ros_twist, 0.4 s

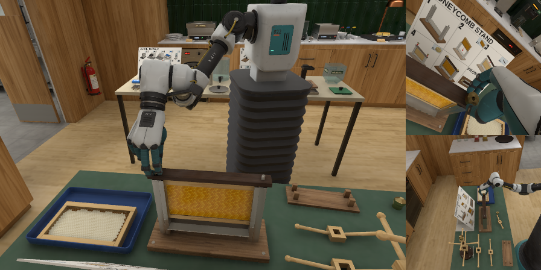R 551 -471 249, 1 1 -100, 97 -24 0, 20, tips 12 30 123, 25 63 125, 6 67 125, -10 43 56, -22 42 51. Base. Camera 1013 -396 599, -86 7 -50, 9 100 -2

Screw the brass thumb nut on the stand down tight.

twist: {linear: {x: 0.002, y: 0.004, z: 0.001}, angular: {x: 0.02, y: 0.01, z: -0.55}}
gripper: {position: 0.006}
thumb: {thumb_x: 0.004, thumb_y: 0.001, thumb_z: -0.001}
index: {index_x: 0.000, index_y: 0.000, index_z: 0.000}
middle: {middle_x: 0.000, middle_y: -0.003, middle_z: -0.002}
ring: {ring_x: 0.000, ring_y: 0.000, ring_z: 0.000}
little: {little_x: 0.000, little_y: 0.000, little_z: 0.000}
cmd_vel: {linear: {x: 0.000, y: 0.000}, angular: {z: 0.000}}
